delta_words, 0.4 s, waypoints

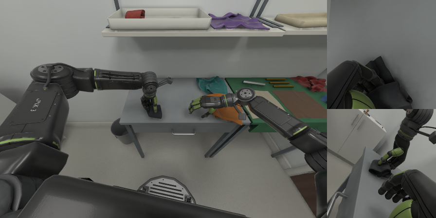R 183 469 359, -37 93 7, -91 -37 16, 62, tips 15 8 124, 21 85 126, 4 85 125, -13 86 121, -28 88 109. L -56 495 412, 16 94 -32, 41 -35 -84, 25, tips 15 -27 124, 21 -67 125, 4 -67 125, -13 -68 122, -28 -69 110. Base. Head 10 50. Camera 1300, 0 77 64, 100 0 0

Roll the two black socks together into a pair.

R right 0 tipaway 0 open 1t500500500i500500500m500500500r500500500l500500500 L left 1 up 1 away 4 tipaway 8 tipleft 4 open 6t500503500i500497500m500497500r500497499l500496500 B500500500
